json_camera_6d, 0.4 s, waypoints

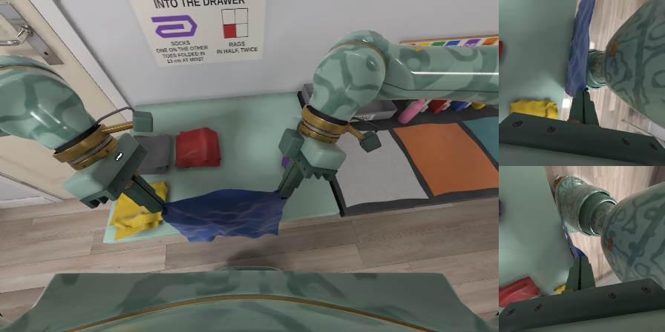R 69 43 358, -29 78 56, 18 62 -77, 2. L -172 69 344, 38 71 60, 5 63 -78, 1. Base. Head 0 60. Camera 1271, 0 -50 -87
{"right": {"position": [0.069, 0.043, 0.358], "rotation": [0.942, 0.122, 0.314, 0.176, 0.616, -0.768], "gripper": 0.002}, "left": {"position": [-0.172, 0.069, 0.344], "rotation": [0.923, -0.323, -0.207, 0.046, 0.630, -0.776], "gripper": 0.001}, "base": [0.000, 0.000, 0.000], "head": [-0.001, 1.052]}

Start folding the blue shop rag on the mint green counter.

{"right": {"position": [0.057, -0.034, 0.431], "rotation": [0.936, 0.076, 0.344, 0.136, 0.823, -0.552], "gripper": 0.000}, "left": {"position": [-0.184, -0.008, 0.417], "rotation": [0.929, -0.279, -0.243, 0.105, 0.829, -0.549], "gripper": 0.000}, "base": [0.000, 0.000, 0.000], "head": [-0.001, 1.053]}
